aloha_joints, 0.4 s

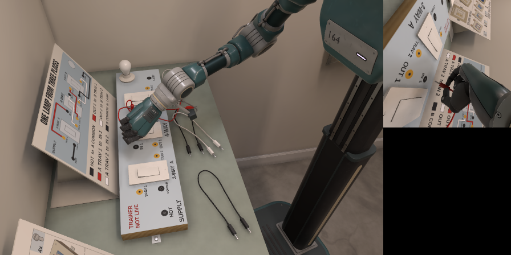R joints -5 33 -14 102 12 -31 -41, 537 -265 94, 60 -47 -65, 61 79 0, 0, tips 18 34 106, 19 55 108, 7 45 63, -10 43 56, -22 42 51. Torso joints 898. Base. Camera 609 394 787, -28 -63 -72, -92 39 1
[-0.085, 0.581, -0.237, 1.780, 0.214, -0.543, -0.723, 0.00, 0.018, 0.034, 0.106, 0.019, 0.055, 0.108, 0.007, 0.045, 0.063, -0.010, 0.043, 0.056, -0.022, 0.042, 0.051, 0.898, 0.000, 0.000, 0.000]

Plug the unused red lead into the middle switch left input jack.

[-0.081, 0.584, -0.244, 1.770, 0.217, -0.536, -0.727, 0.00, 0.019, 0.044, 0.101, 0.021, 0.045, 0.102, 0.007, 0.045, 0.063, -0.011, 0.043, 0.057, -0.022, 0.042, 0.051, 0.898, 0.000, 0.000, 0.000]
